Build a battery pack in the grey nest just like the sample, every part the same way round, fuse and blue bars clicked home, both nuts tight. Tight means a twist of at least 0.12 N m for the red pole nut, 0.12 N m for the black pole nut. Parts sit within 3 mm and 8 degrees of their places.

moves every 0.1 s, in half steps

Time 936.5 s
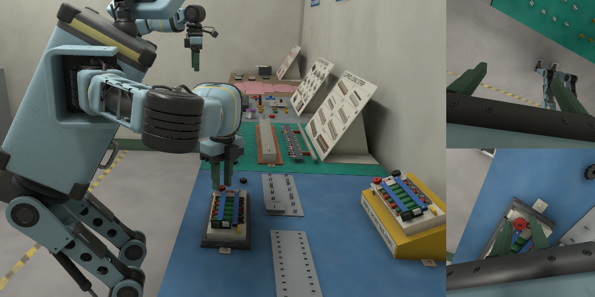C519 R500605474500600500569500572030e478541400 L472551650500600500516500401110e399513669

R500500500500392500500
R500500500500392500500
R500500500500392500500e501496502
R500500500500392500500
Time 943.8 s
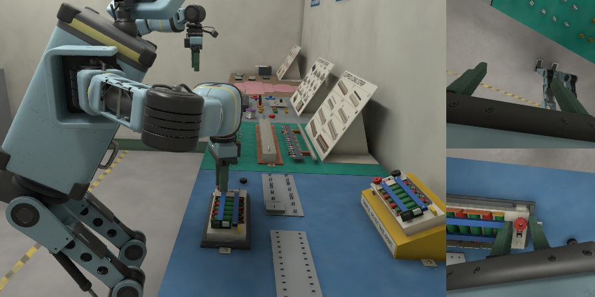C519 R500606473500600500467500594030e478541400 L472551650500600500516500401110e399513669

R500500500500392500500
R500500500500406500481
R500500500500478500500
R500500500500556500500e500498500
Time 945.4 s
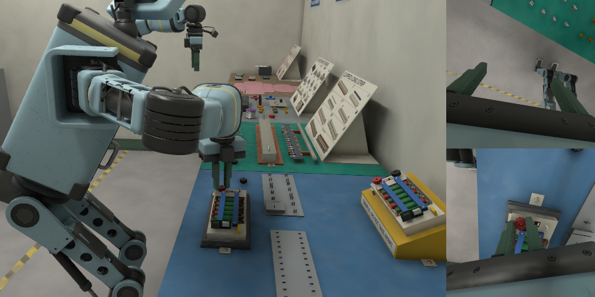C519 R500606473500600500597500525018e478542400 L472551650500600500516500401110e399513669

R500500500501600498500
R500500500500600500500
R500498500500600500500
R500498500501594498500
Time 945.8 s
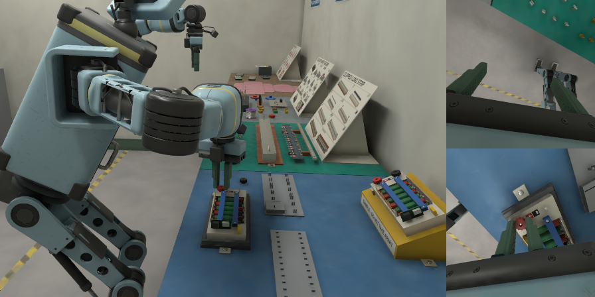C519 R500606473500600500588500453018e478543400 L472551650500600500516500401110e399513669

R500498500501560498500
R500500500500524500500
R500500500500488500500
hold
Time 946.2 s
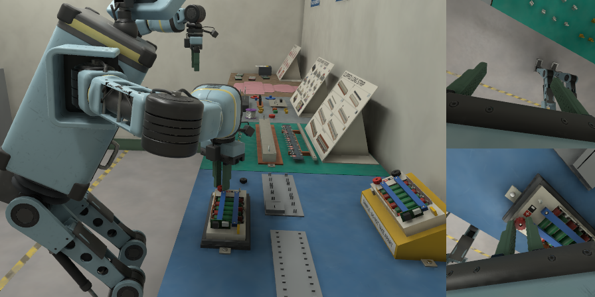C519 R500606473500600500575500434018e478543400 L472551650500600500516500401110e399513669

hold
hold
hold
R500500500500544500500
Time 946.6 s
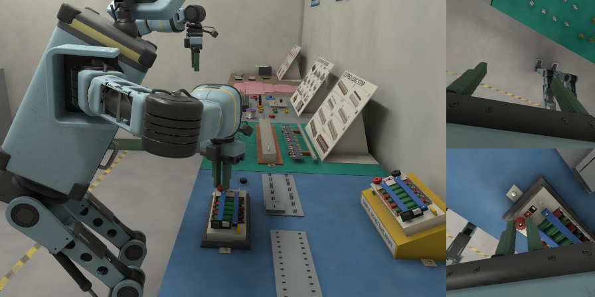C519 R500606473500600500575500434018e478543400 L472551650500600500516500401110e399513669

R500500500500584500500
R500500500500568500500
hold
hold
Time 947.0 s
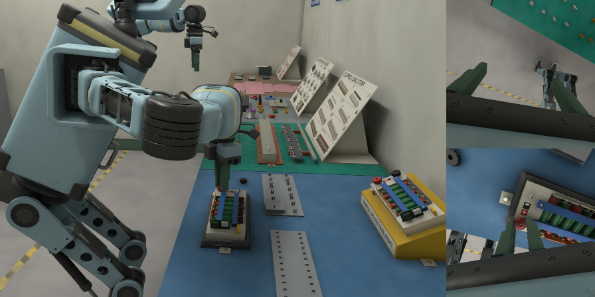C519 R500606473500600500546500411019e478544400 L472551650500600500516500401110e399513669

hold
R498500499500502500513
hold
hold
hold
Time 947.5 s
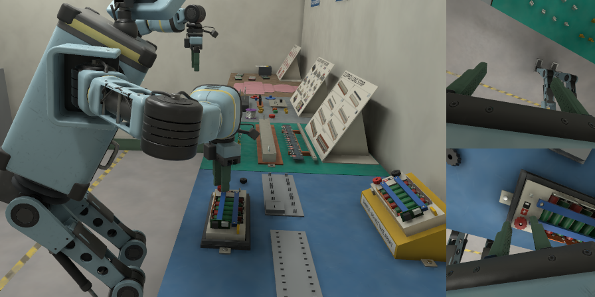C519 R500606473500600500545500411032e477544400 L471551650500600500516500401110e399513669

hold
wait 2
R502492501
R503484505500496500500
R511480520500468500500e521486519
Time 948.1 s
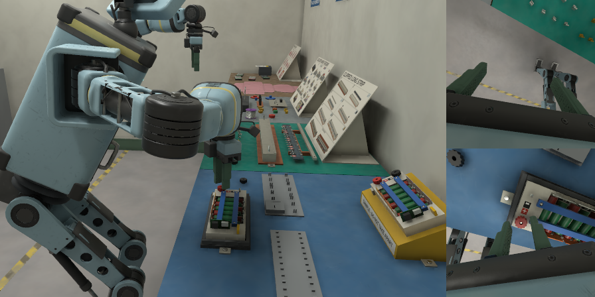C519 R500603474500600500548500413032e478544400 L471551650500600500516500401110e399513669

R520482537500436500500e538486534
R526490545501420498500e541492537
R525498547500418500500
R526500545500420500500
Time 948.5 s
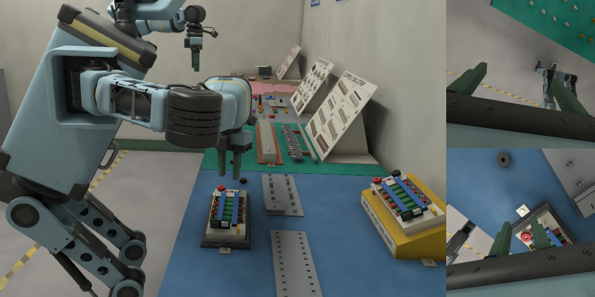C519 R506602484500600500588500453032e486542408 L472551650500600500516500401110e399513669

R527500548501420498500
R525500547501420498500
R525502547500420500500e534496548
R526510545500418500500e530496545
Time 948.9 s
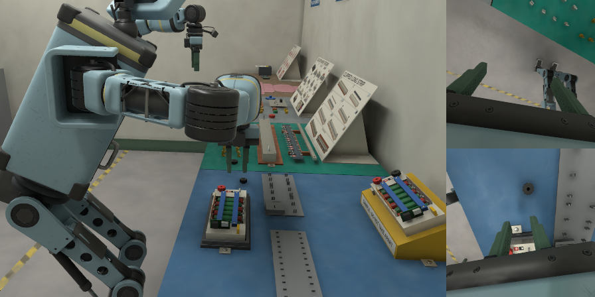C519 R511602494500600501599500511032e494542417 L471551650500600501516500401110e399513669

R526520545500418500500
R526536545500420500500
R524546545501426498500
R515532527501452498500
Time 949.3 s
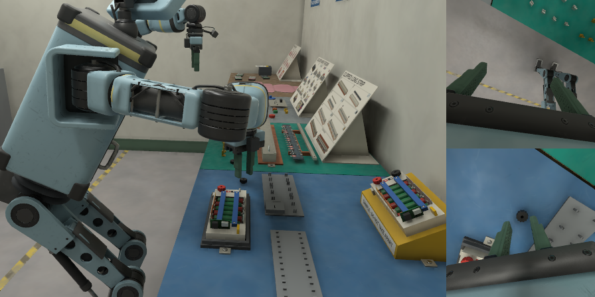C519 R517610503500600501579500562032e500545427 L472551650500600500516500401110e399513669

R503512509
R500500500
hold
R500502500
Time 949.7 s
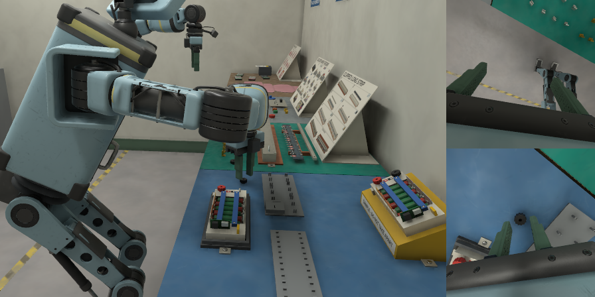C519 R517610504500600501577499564032e500546429 L471551650500600500516500401110e399513669

R498514501
R495526503
R497520503
hold
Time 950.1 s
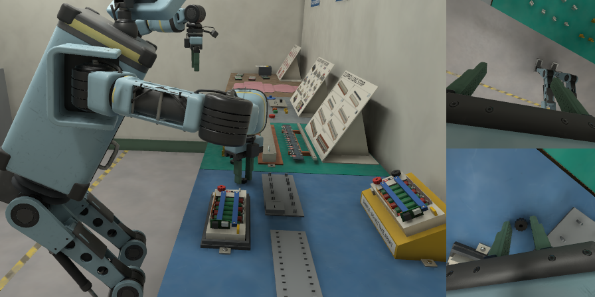C519 R516614504500600501577499564032e500548429 L472551650500600500516500401110e399513669

hold
R500500500500498500482
hold
hold
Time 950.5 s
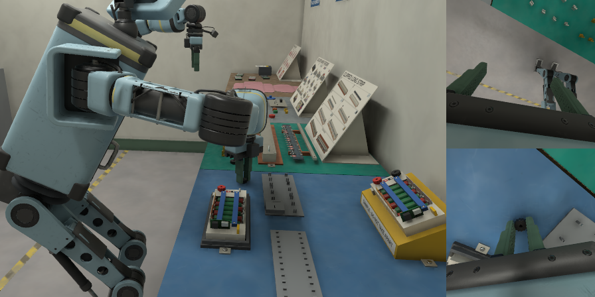C519 R516614504500600501576499565020e500548429 L472551650500600500516500401110e399513669

hold
hold
R500500500500500500494
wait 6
R500494500
R501482496500494500500
R499462475500464500500e490472476
R495446453499430502500e480464456
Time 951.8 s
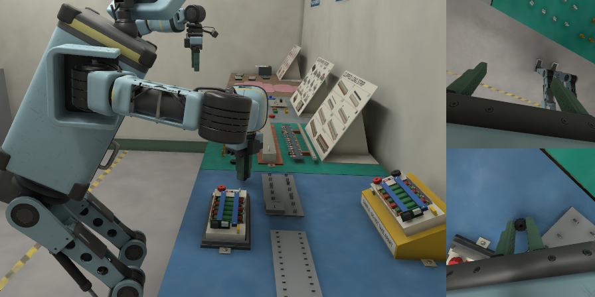C519 R516610502500600501569499573020e500545427 L472551650500600500516500401110e399513669

R493446441499412502500e472466448
R491460439500408500500e467476448
R493478441498408499500e467488450
R493492441498408499500e466496454
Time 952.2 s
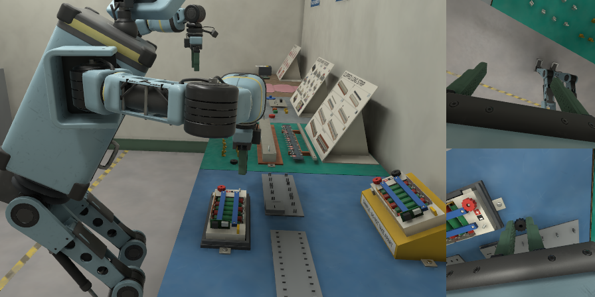C519 R514601489500600501509499600020e493540416 L471551650500600500516500401110e399513669

R493498441498406499500e462496451
R493500441500408500500e461496457
R493508441499408502500e459502456
R495514446498414499500e461506461
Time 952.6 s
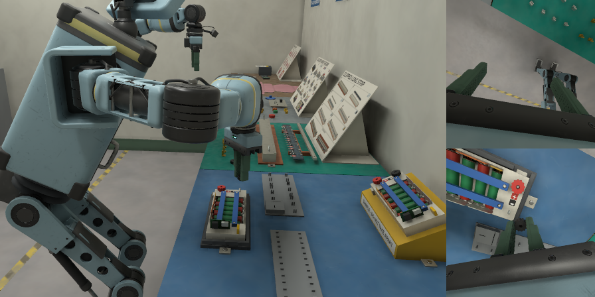C519 R513601477500600500444500583020e484540406 L471551650501600501516500401110e399513669

R496514465498446499500e476504476
R499502489500480500500
hold
hold
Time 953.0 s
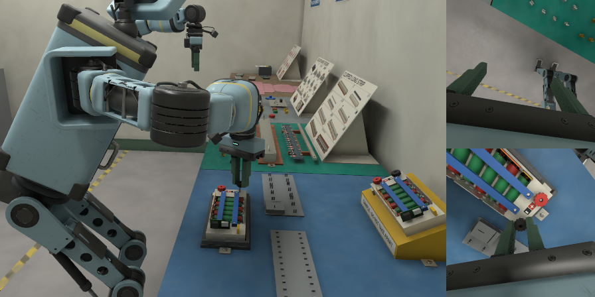C519 R512603472500600500426500567020e481540403 L471551650500600500516500401110e399513669

R500502500
R498504499
R496508499500498500500
R496510499
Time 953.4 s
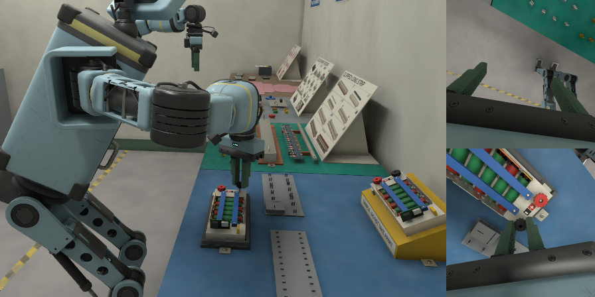C519 R512604472500600500426500567020e481540403 L472551650500600500516500401110e399513669

R498510499
R500512500
R500512500
hold
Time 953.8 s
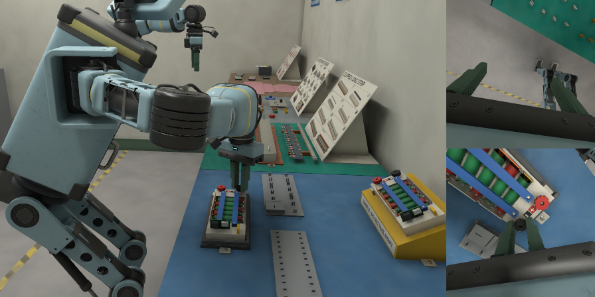C519 R512606472500600500425500566020e481541403 L471551650500600500516500401110e399513669

R500504500
hold
hold
R500500500
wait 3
R500500500500500500510
hold
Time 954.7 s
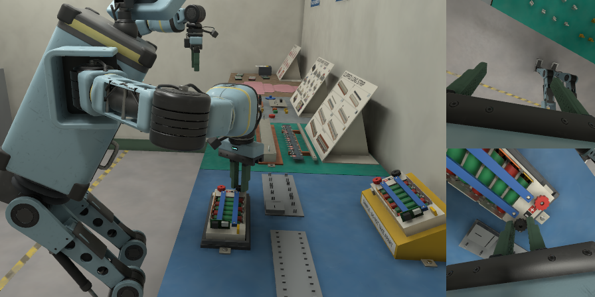C519 R512606472500600500425500566029e481541403 L471551650500600500516500401110e399513669

hold
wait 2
R502498501
R502498501500516500485
R502498501500558500500
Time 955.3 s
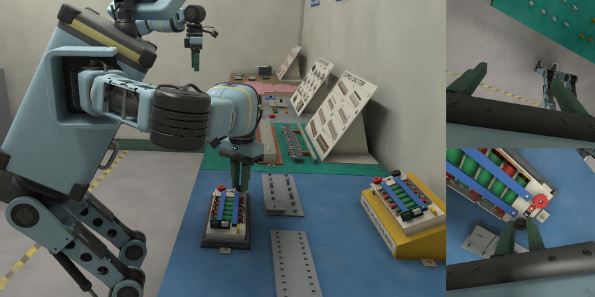C519 R512605472500600500432500573020e481541403 L471551650500600500516500401110e399513669

R500500500500592500500
R500500500500604500500e500500500
R500500500501606498494
R500500500501608498500
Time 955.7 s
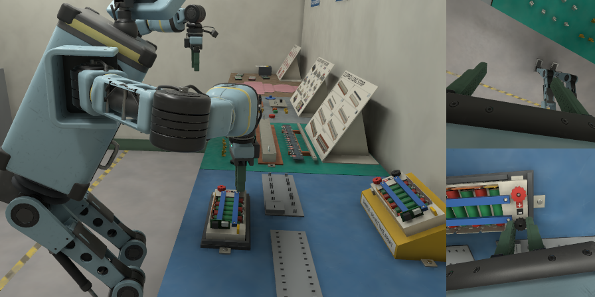C519 R512605472500600500502500600020e481542403 L472551650500600500516500401110e399513669

R500500500500608500500e500502500
R500500500502606501500
R500500500501606498500
R500500500500606500500e502496501
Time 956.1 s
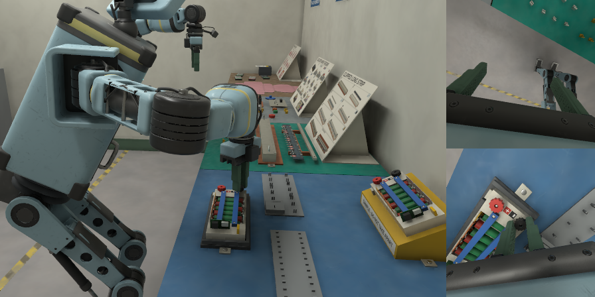C519 R512605472500600499573500569020e481543403 L472551650500600500516500401110e399513669

R500498500500606500500
R500498500501608498500
R500500500501608498500
R500500500500606500500
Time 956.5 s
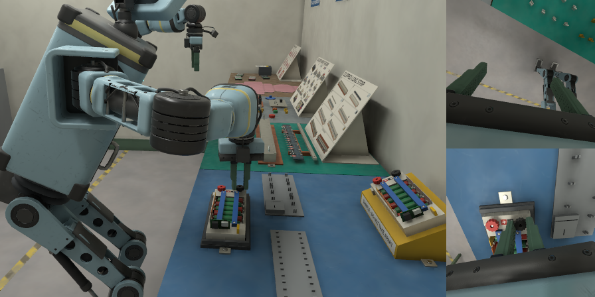C519 R512605472500600499600500497020e481543403 L472551650500600500516500401110e399514669

R500500500502606501500e498500499
R500498500501608498500
R500498500501608498500
R500500500500606500500e500502500
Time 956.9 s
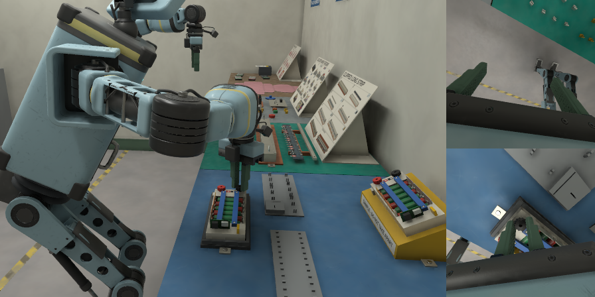C519 R512605472500600500568500427020e480544403 L472551650500600500516500401110e399513669

R500500500500606500500
R500498500501606498500
R500498500501608498500e500498500
R500500500500608500500
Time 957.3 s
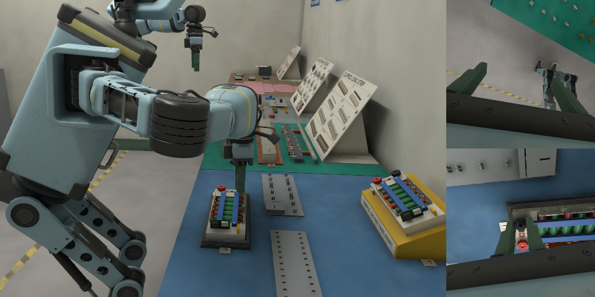C519 R512606472500600500496500400020e480544403 L472551650500600500516500401110e399513669

R500498500500606500500
R500498500500606500500
R500498500500608500500e500500500
R500498500500608500500
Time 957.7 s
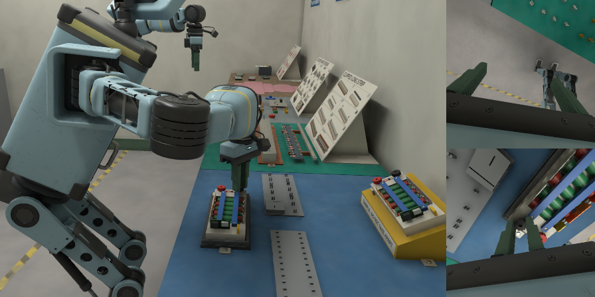C519 R512605472500600500426500433020e480545403 L472551650500600500516500401110e399513669

R500498500500606500500
R500500500500606500500e500502500
R500500500500590500500
R500498500500550500500
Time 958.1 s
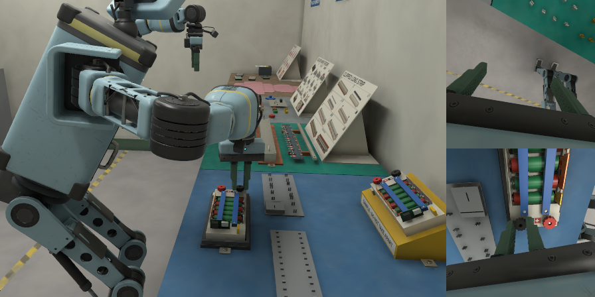C519 R512606472499600500400499495020e480545403 L472551650500600500516500401110e399513669

R500498500501516498500
hold
R500498500500500500500
R500498500500484500510
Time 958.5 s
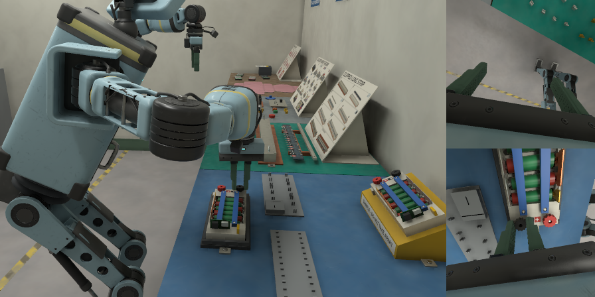C519 R512605472500600500400500497020e480545403 L472551650500600500516500401110e399513669

R500498500500442500500
R500498500500408500500e502490501
R500500500500394500500
R500500500500392500500
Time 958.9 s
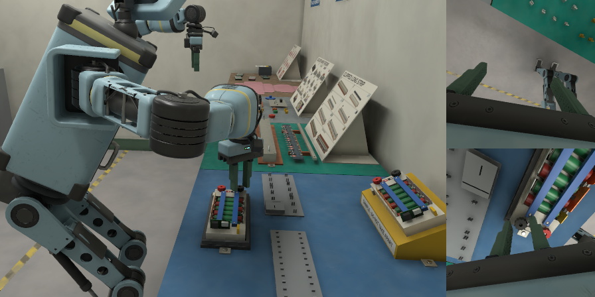C519 R512605473500600500423500436030e480544403 L471551650500600500516500401110e399514669

R500500500498392499500
R500502500498392499500
R500502500499392502500e502492501
R500500500499392502500
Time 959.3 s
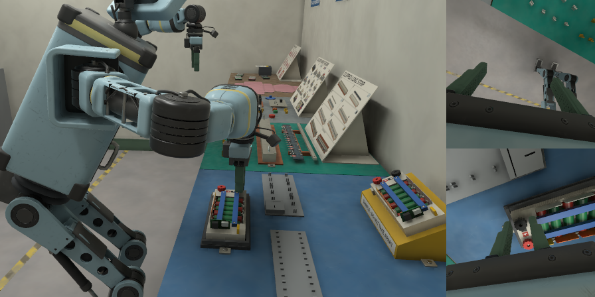C519 R512605472500600500493500400030e481544403 L472551650500600500516500401110e399513669

R500498500500394500500
R498500499500394500500
R500500500500392500500
R500500500500392500500e501494502
